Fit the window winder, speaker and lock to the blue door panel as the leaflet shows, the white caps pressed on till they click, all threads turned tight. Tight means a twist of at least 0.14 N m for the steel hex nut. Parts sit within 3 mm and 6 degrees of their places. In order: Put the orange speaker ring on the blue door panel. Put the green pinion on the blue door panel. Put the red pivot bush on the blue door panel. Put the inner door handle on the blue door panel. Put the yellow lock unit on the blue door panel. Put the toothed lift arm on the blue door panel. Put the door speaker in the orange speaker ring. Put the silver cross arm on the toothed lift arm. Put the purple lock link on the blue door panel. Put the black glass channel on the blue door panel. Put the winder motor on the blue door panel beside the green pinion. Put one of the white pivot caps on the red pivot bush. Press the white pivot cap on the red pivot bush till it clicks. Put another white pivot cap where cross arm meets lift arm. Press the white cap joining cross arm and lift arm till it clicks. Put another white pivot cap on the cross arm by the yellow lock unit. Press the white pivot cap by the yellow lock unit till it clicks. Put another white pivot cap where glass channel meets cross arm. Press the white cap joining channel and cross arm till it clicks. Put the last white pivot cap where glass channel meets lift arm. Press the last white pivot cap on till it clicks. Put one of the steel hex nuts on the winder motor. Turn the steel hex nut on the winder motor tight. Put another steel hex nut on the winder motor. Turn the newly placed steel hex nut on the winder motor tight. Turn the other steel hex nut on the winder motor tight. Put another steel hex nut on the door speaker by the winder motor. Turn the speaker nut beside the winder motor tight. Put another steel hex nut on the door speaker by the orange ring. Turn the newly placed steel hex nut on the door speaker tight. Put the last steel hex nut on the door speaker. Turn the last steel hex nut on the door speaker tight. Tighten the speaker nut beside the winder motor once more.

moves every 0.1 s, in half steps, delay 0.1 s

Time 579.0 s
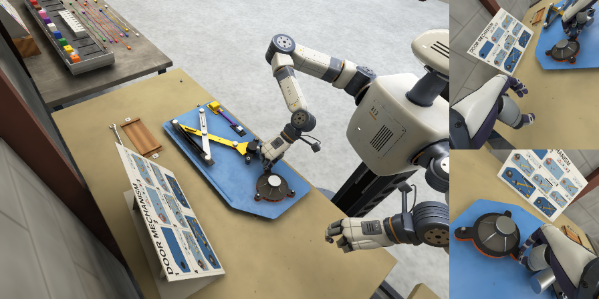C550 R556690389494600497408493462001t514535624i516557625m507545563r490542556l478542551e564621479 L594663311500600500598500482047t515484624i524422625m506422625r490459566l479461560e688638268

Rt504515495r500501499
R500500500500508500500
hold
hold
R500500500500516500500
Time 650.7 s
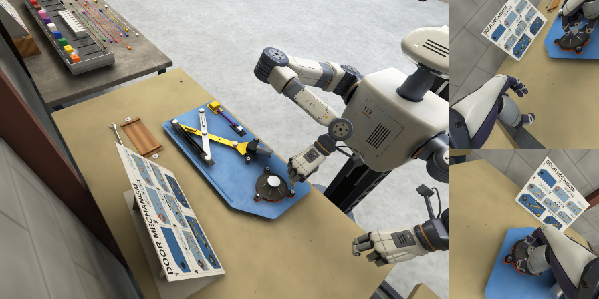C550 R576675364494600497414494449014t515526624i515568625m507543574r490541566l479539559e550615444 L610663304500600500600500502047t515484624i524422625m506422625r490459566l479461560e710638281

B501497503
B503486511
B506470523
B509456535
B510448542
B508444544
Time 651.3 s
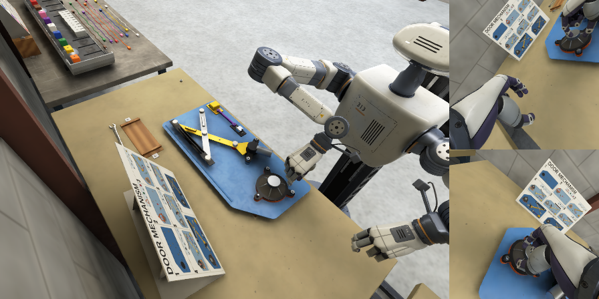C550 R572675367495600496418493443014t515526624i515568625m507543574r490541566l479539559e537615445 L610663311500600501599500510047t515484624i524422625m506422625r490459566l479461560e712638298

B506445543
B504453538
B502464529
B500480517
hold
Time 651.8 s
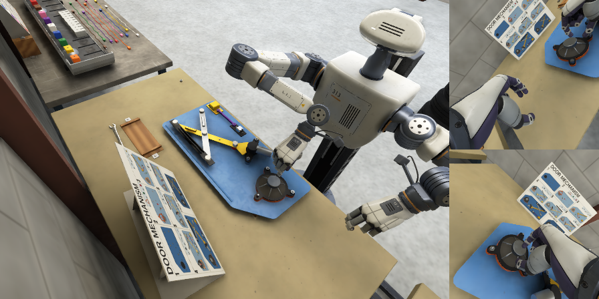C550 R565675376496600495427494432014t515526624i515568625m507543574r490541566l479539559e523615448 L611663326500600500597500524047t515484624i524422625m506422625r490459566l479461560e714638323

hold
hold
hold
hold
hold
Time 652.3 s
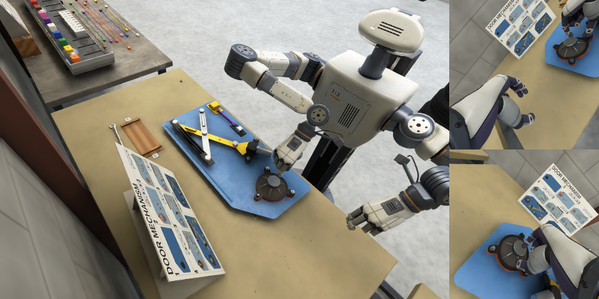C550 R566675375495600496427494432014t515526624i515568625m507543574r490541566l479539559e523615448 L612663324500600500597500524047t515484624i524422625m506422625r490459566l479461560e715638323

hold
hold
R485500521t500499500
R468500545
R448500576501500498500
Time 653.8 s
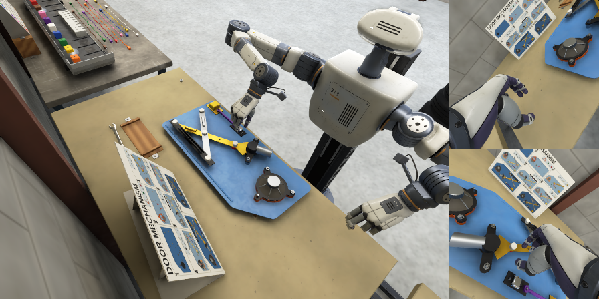C550 R527675432499600498426498433015t515525624i515568625m507543574r490541566l479539559e532632536 L612663325500600500597500524047t515484624i524422625m506422625r490459566l479461560e715638323

R418500621
R418500621504500499500
R418500621e593546564
R416500622e579542547
R418502621500502500500e567536534
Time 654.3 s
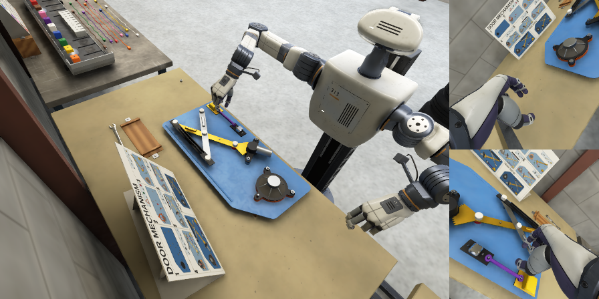C550 R507675462500600500426500433015t515525624i515568625m507543574r490541566l479539559e556644556 L612663325500600500597500524047t515484624i524422625m506422625r490459566l479461560e715638323

R418502621e554522526
R418500621e538516516
R419500621e526512511
R418500621e512506505
R417500619e498502499
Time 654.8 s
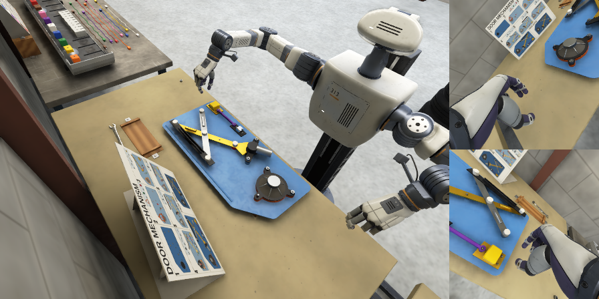C550 R487675492500600499425500434015t515525624i515568625m507543574r490541566l479539559e565648560 L612663325500600500597500524047t515484624i524422625m506422625r490459566l479461560e714639323

R417500619e486498494
R419500621e481496491
R419500621502502501500e469488486
R419500619e459482481
R424504609e451482475
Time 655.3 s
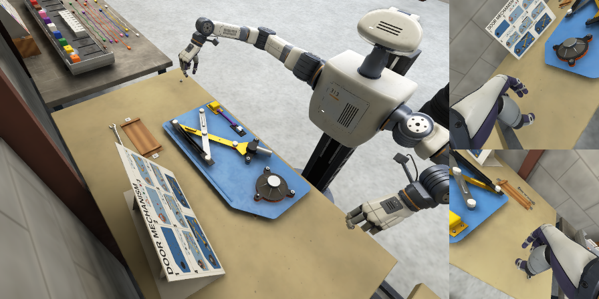C550 R465675525500600500425500434015t515525624i515568625m507543574r490541566l479539559e558646557 L612663325500600500597500524047t515484624i524422625m506422625r490459566l479461560e715638323

R442514584e460484479
R462524555
R478536532
R488542516
R494552508
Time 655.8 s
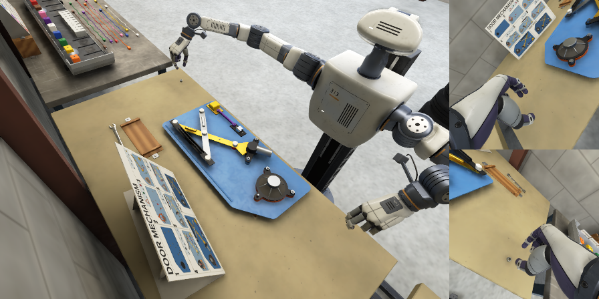C550 R455681538500600500425500434015t515525624i515568625m507543574r490541566l479539559e552643554 L612663325500600500597500524047t515484624i524422625m506422625r490459566l479461560e714639323

R499556502
R500554500
R500546500
R500528500
R500512500
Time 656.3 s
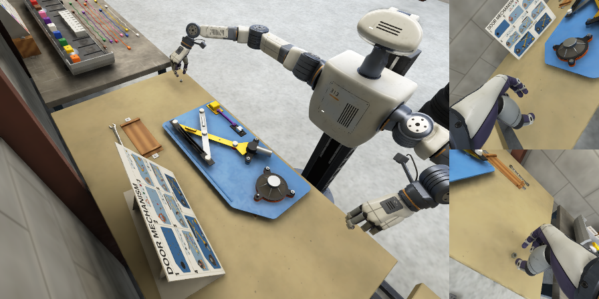C550 R455693539500600500425500434015t515525624i515568625m507543574r490541566l479539559e552644554 L612663325500600500597500524047t515484624i524422625m506422625r490459566l479461560e714639323

hold
hold
hold
R499506498500494500500
R499512498499490498500
R498516499498486499500
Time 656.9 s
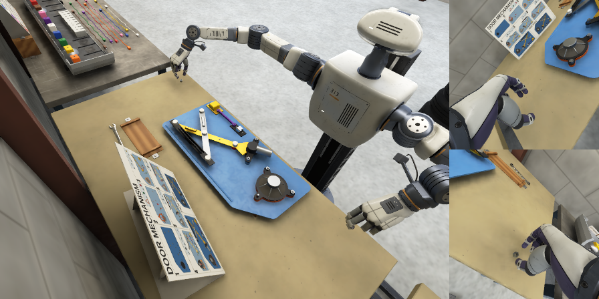C550 R455694538500600500426500433015t515525624i515568625m507543574r490541566l479539559e552643553 L612663325500600500597500524047t515484624i524422625m506422625r490459566l479461560e714639323

R498516499498486501500
R498516499500488500500
R499518498
R500520500500498500500
R501520502
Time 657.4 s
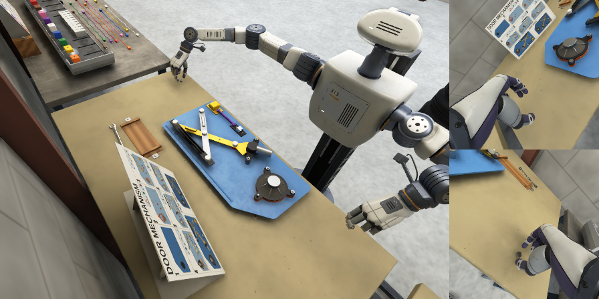C550 R455698538501600500432500426015t515525624i515568625m507543574r490541566l479539559e549642552 L612663325500600500597500524047t515484624i524422625m506422625r490459566l479461560e714639323

R501512502
hold
hold
R500502500t500505500i500497500
hold
Ri500496500
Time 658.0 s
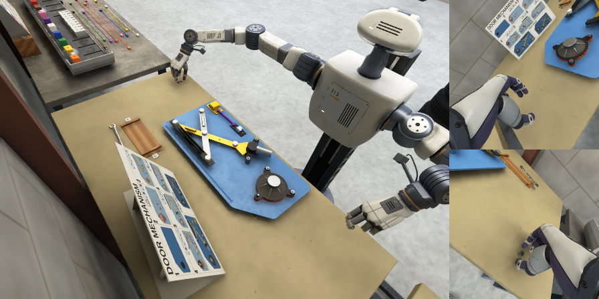C550 R455700538500600500432500426012t515528624i515566625m507543574r490541566l479539559e549642552 L612663325500600500597500524047t515484624i524422625m506422625r490459566l479461560e714639323

Rt500505500i500496500
hold
Rt500504500i500496500
Rt500505500i500496501
Rt500505500
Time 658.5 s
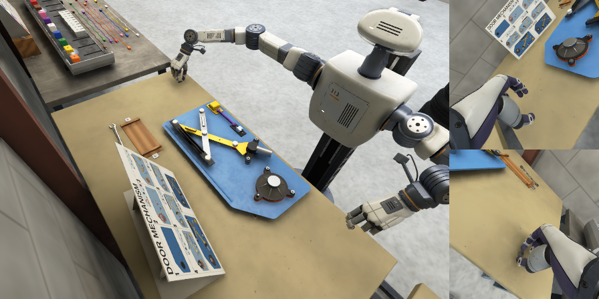C550 R455700538500600500432500427005t515532625i515561626m507543574r490541566l479539559e549642552 L612663325500600500597500524047t515484624i524422625m506422625r490459566l479461560e714639323

Rt500505500i500495500
Rt500502499i500497499
Rt501506498i501493498m500500499r500500499l500500499
Rt501510496i502489496m500500497r500500497l500500497
Rt501512496i502487496
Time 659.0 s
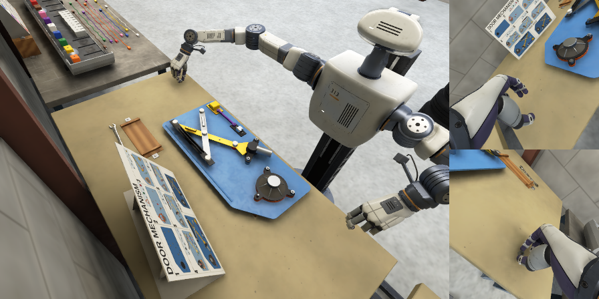C550 R455700538500600499432500426001t515535624i516559626m507544573r490541565l479539558e549642551 L612663325500600500597500524047t515484624i524422625m506422625r490459566l479461560e714639323

Rm500500497r500500497
Rm500500497r500500497l501501498
Rm500500497l501501498
Rm500500497r500500497l501501498
Rm500500497l500500498
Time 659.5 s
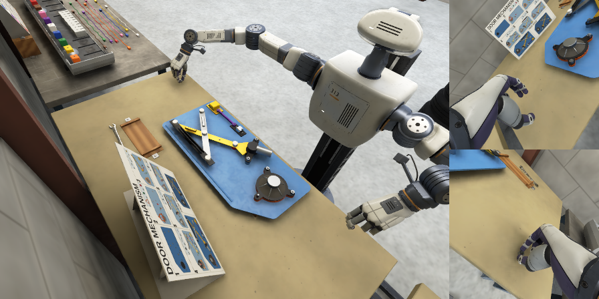C550 R455700538500600499432500426001t515536624i516558626m507544568r490541560l479540555e549642552 L612663325500600500597500524047t515484624i524422625m506422625r490459566l479461560e714639323

Rm500500497r500501497l500500498
hold
Rm500500497r500501498l500501498
hold
R501496502t502511497m500501498r499501498
R501484502
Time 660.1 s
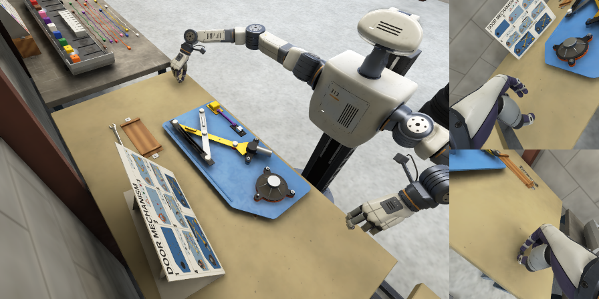C550 R455700538500600500432500427001t515535624i516558626m507544563r490542556l478541552e549642552 L612663325500600500597500524047t515484624i524422625m506422625r490459566l479461560e714639323

R500464500
R499448498
R499430498
R500414500
R500404500
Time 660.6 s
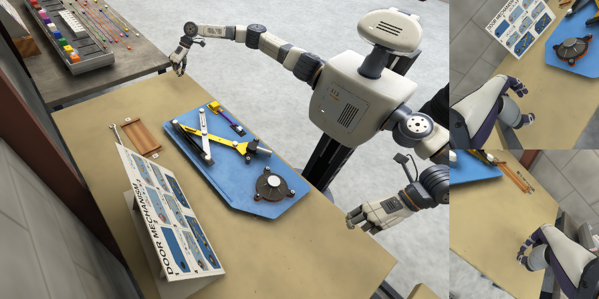C550 R455684538500600500432500427001t515535624i516558626m507545563r490542556l478541551e549642552 L612663325500600500597500524047t515484624i524422625m506422625r490459566l479461560e714639323

R500404500
R500418500
R500440500
R500464500
hold
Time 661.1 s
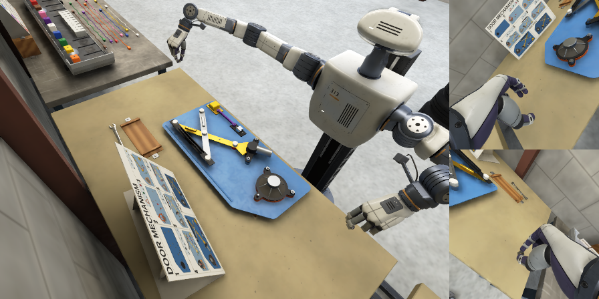C550 R455668538500600500432500427001t515535624i516558626m507545563r490542556l478541551e547640550 L612663325500600500597500524047t515484624i524422625m506422625r490459566l479461560e714639323

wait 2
R499500498
hold
B500500498
B500499495
B500499494
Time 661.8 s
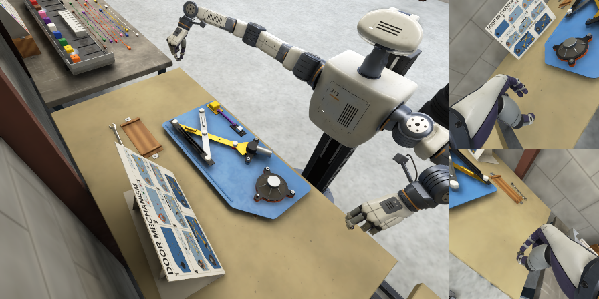C550 R456668540500600500432500427001t515535624i516558626m507545563r490542556l478541551e547639551 L610663325500600500597500523047t515484624i524422625m506422625r490459566l479461560e713639323

hold
hold
hold
R511500476500494500500
R523500451500486500500
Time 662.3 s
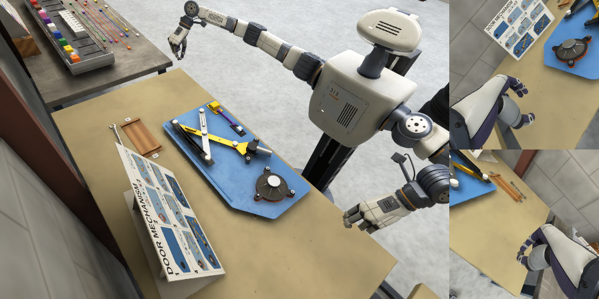C550 R456668539500600500432500427001t515535624i516558626m507545563r490542556l478541551e548640552 L610663325500600500597500523047t515484624i524422625m506422625r490459566l479461560e713639322

R541502421500474500500
R550500397500468500500
R559502378500462500500
R563502370499460498500
R564502368499460498500
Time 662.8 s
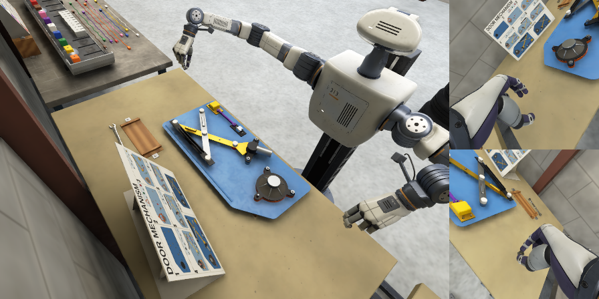C550 R470668511500600501457501410001t515535624i516558626m507545563r490542556l478541551e553642555 L610663325500600500597500523047t515484624i524422625m506422625r490459566l479461560e713639322

R566502367498460499500e492500494
R564502368498460499500e484500488
R564502368498458499500
R564502368499458498500
R566502367499458498500
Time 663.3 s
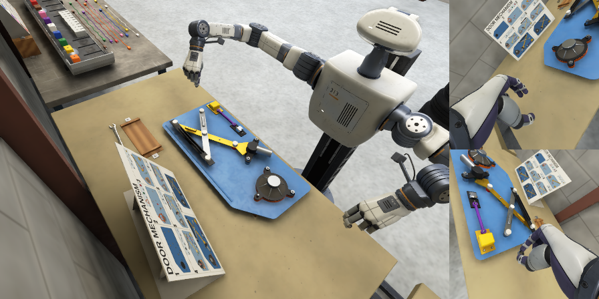C550 R485669482501600500487500401001t515535624i516558626m507545563r490542556l478541551e548640552 L610663325500600500597500523047t515484624i524422625m506422625r490459566l479461560e713639322

R564502368500460500500
R564502368498460501500
R562502368498460499500
R562502368498460499500
R564502366499460498500e434466420
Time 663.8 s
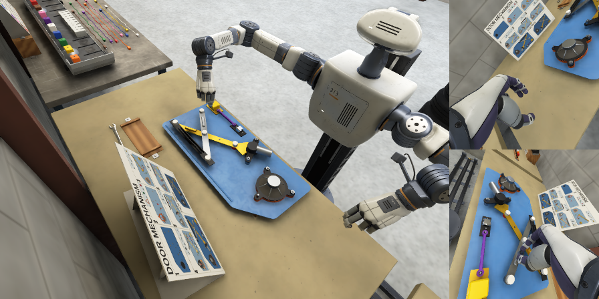C550 R502670446501600500525500403001t515535624i516558626m507545563r490542556l478541551e534634539 L610663325500600500597500523047t515484624i524422625m506422625r490459566l479461560e713639322

R564502368500460500500e435464409
R565500370498460501500e438466398
R565502370498460501500e444468390
R563502370498460501500
R564502368500460500500
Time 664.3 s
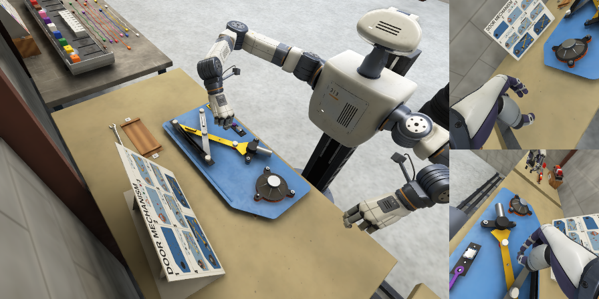C550 R516670417500600501554501416001t515535624i516558626m507545563r490542556l478541551e520625514 L610663325500600500597500523047t515484624i524422625m506422625r490459566l479461560e713639322

R566502365499460498500e463486359
R564502368499460498500e475490355
R565502370498460499500e488492349
R565502370498460501500e501498345
R565502370498460501500e516502338
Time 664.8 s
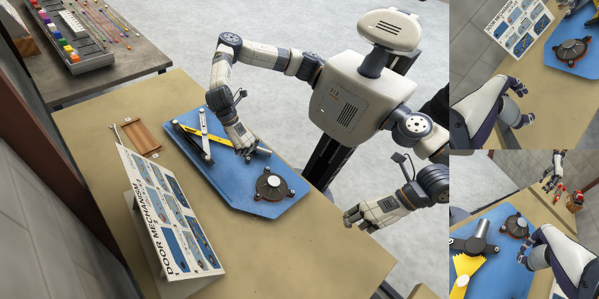C550 R532671384501600501579500439001t515535624i516558626m507545563r490542556l478541551e514623477 L610663325500600500597500523047t515484624i524422625m506422625r490459566l479461560e713639322

R562504373500462500500e530510343
R553508392498468501500e535512368
R542514418498476501500e534514398
R527522450498484501500
R513530473
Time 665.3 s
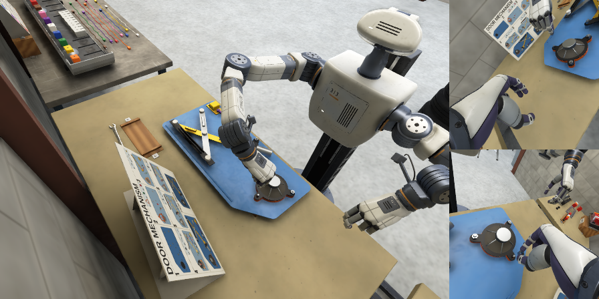C550 R544674360501600501592500461001t515535624i516558626m507545563r490542556l478541551e521626447 L610663325500600500597500523047t515484624i524422625m506422625r490459566l479461560e713639322

R503538489500496500500
R501544496
R500546500
R500540500
R500524500e499506504
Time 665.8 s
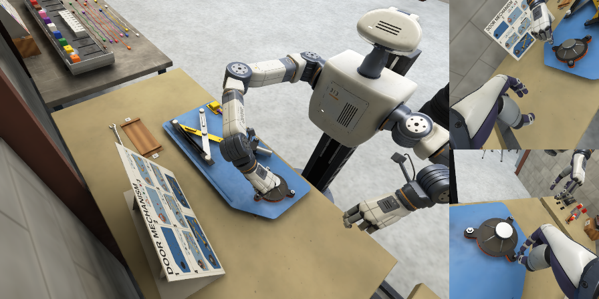C550 R545684359501600501593500462001t515535624i516558626m507545563r490542556l478541551e522632445 L610663325500600500597500523047t515484624i524422625m506422625r490459566l479461560e713638322

hold
R500502500
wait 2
R499504502
R499508502498502501500
hold
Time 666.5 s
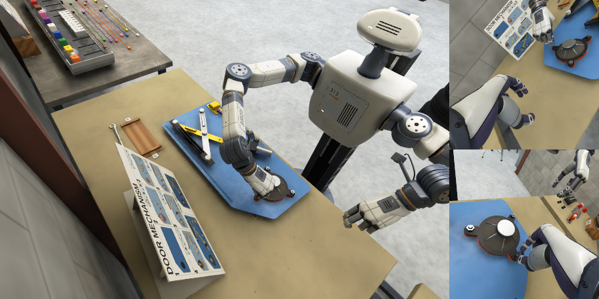C550 R544685359501600501592500462001t515535624i516558626m507545563r490542556l478541551e522632445 L610663325500600500597500523047t515484624i524422625m506422625r490459566l479461560e713639322

hold
hold
R500504500
R500508500
R500510500502500499500
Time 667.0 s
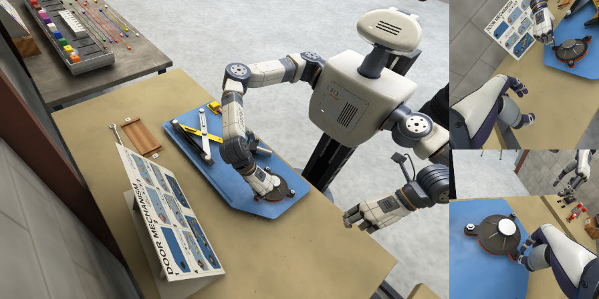C550 R544686359501600500592500461001t515535624i516558626m507545563r490542556l478541551e521633445 L610663325500600500597500523047t515484624i524422625m506422625r490459566l479461560e713639322

R500510500
R500514500
R500516500
hold
hold
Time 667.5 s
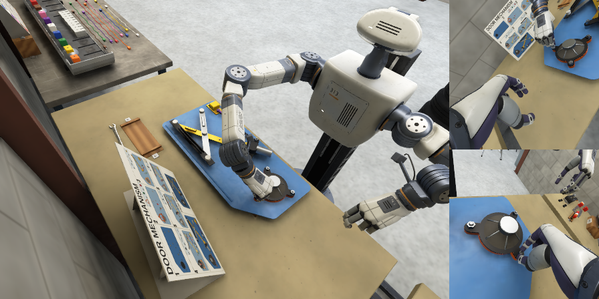C550 R544689359501600501592500461001t515535624i516558626m507545563r490542556l478541551e522635445 L610663325500600500597500523047t515484624i524422625m506422625r490459566l479461560e713639322

hold
R500502500500514500500
R500502500500532500500
R500502500500556500500e482476543
R500502500500572500500
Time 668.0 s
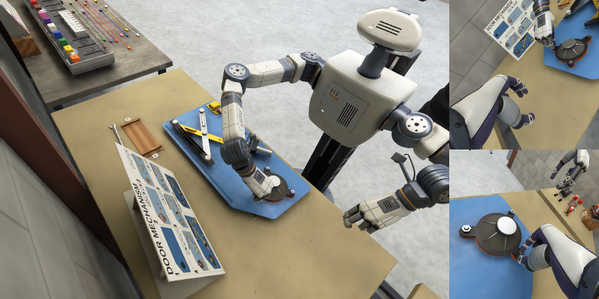C550 R544689359501600501583500444001t515535625i516558626m507545563r490542556l478541551e520633450 L610663325500600500597500523047t515484624i524422625m506422625r490459566l479461560e713639322

R500500500501586502500e487442552
R500500500498592501500e501410537
R500500500498588501500e521384515
R500500500500580500500
R499500498500564500500
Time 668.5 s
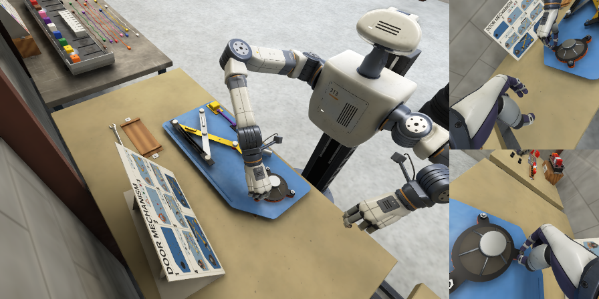C550 R544689359500600500525500403001t515535624i516558626m507545563r490542556l478541551e522611456 L610663325500600500597500523047t515484624i524422625m506422625r490459566l479461560e713639322

R499500498499548498500e542422475
R500500500499530498500
Re510484493
hold
hold
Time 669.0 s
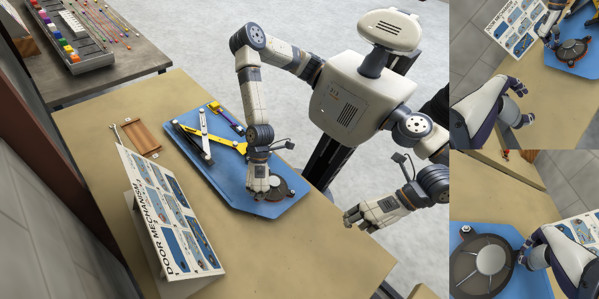C550 R544689359501600500502500400001t515535625i516558626m507545563r490542556l478541551e528600453 L610663325500600500597500523047t515484624i524422625m506422625r490459566l479461560e713639322

hold
Rt501507498i501494498
Rt500501500i500499500
Rt500498500i500502500
Rt500496500i499504500
Rt500491499i499509499m500500502r500499502l500499502
Ri499509499m500498504r500499504
Rt501495500i500506500m500499507l501498505
Ri500501500m500500504r500499506l500499504
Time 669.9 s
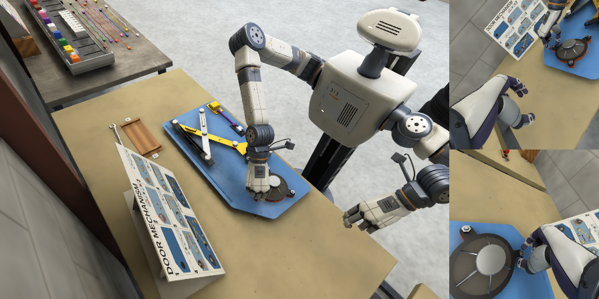C550 R544689359501600500503500400014t514526624i515567625m507544566r490541559l478540553e528600453 L610663325500600500597500523047t515484624i524422625m506422625r490459566l479461560e713639322

Rt500501500m499500503
Rt500501500m499500502r500500504l500500502
Rr500500502l501500502
Rm500500502r500500502
Rm500500502l501500502
R500500500500498500500m500500502
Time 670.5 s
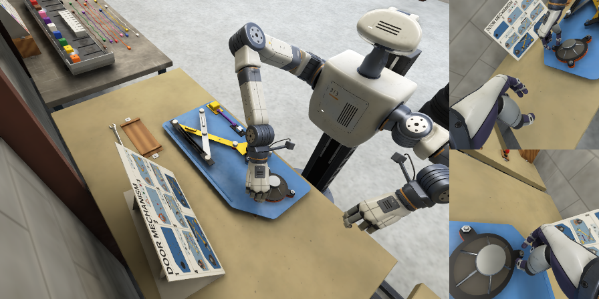C550 R544689359501600500503500400014t515526624i515568625m506543572r490540566l479539559e528600453 L610663325500600500597500523047t515484624i524422625m506422625r490459566l479461560e713639322

R501500502501478502500m500500502e467552523
R501500504501454502500m500500502e441606541
R496502507500436500500
R492502509500428500500m500501501
R494500506498426501500
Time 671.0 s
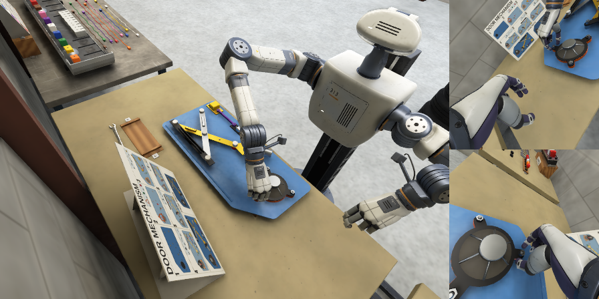C550 R544690360500600501545501411014t515526624i515568625m506543574r490540566l479539559e518621459 L610663325500600500597500523047t515484624i524422625m506422625r490459566l479461560e713639322

R496500501498424501500
R489500505500442500500
R480502510500468500500
R474500510
R470500505
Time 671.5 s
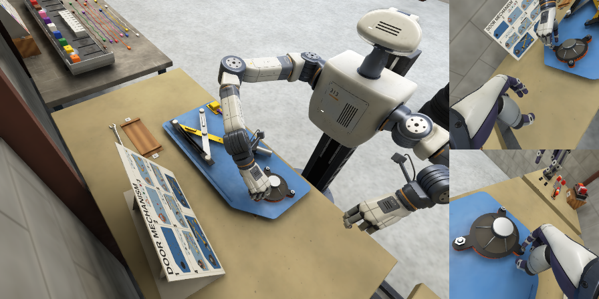C550 R541689361500600500572500430018t515526624i514575626m506544574r490540566l479539559e517632457 L610663325500600500597500523047t515484624i524422625m506422625r490459566l479461560e713639322

R471502502i501492499
R476502503i501489499
R487502506i502488498
R498500509i501491499e499492502
R511500507i500498500e498490509
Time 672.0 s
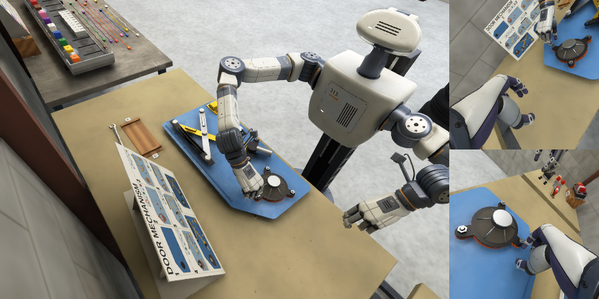C550 R537689363500600500571500430012t515526624i516563625m506544574r490540566l479539559e517633458 L610663325500600500597500523047t515484624i524422625m506422625r490459566l479461560e713639322

R517500507i499503501e498488509
R521502508
R528502508i500506501
R528502504i499508501
R525502499i499510501
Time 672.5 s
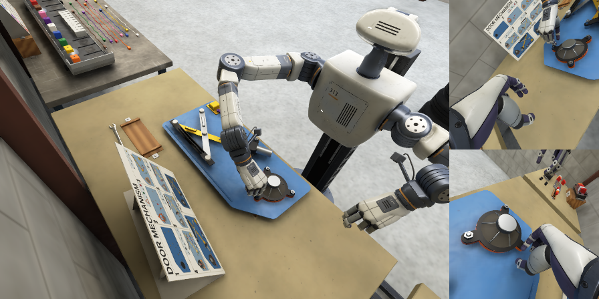C550 R541689365500600500571500430010t515526624i516560624m506544574r490540566l479539559e516631459 L610663326500600500597500523047t515484624i524422625m506422625r490459566l479461560e713639322

R512502492i499512502
R503500489i498513502
R492500488i498510502
R484500488
R476502489
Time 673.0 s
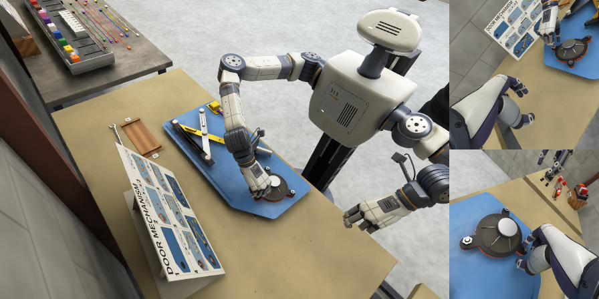C550 R542689363500600500572500430019t515526624i515576627m506544574r490540566l479539559e517631458 L610663325500600500597500523047t515484624i524422625m506422625r490459566l479461560e713639322

R472502490i499498499
R474502495i500494499
R477500501i500491499
R487500504i501489499
R498500507i501489499
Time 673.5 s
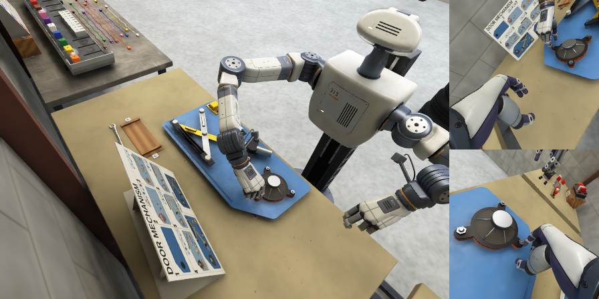C550 R537690362500600500571500430015t515526624i514569626m506544574r490540566l479539559e517633457 L610663325500600500597500523047t515484624i524422625m506422625r490459566l479461560e713639322

R509500508i501494499
R517500509i500499500
R524502510i500501500
R530502508i500504501
R528502504i499507501e501490502
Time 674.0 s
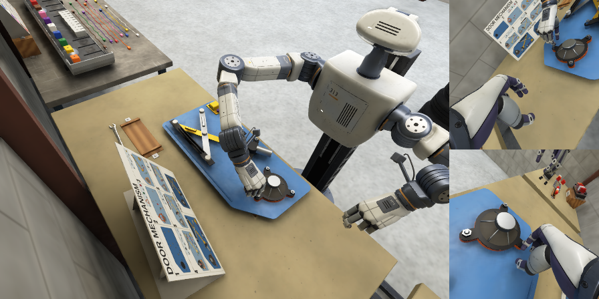C550 R541690364500600500571500430011t515526624i516560624m506544574r490540566l479539559e516632459 L610663326500600500597500523047t515484624i524422625m506422625r490459566l479461560e713639322

R525502499i499510502
R514502492i499511502
R505500488i498513502
R490500488i498509501
R482500489i498507501
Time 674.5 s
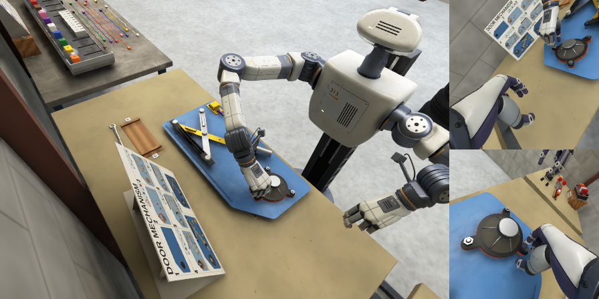C550 R543690363500600500572500430017t515526624i515573626m506544574r490540566l479539559e517631458 L610663325500600500597500523047t515484624i524422625m506422625r490459566l479461560e713639322

R476500489i499503501
R472500490i499498500
R473502494i500494499
R477502501i500490499
Ri501489499
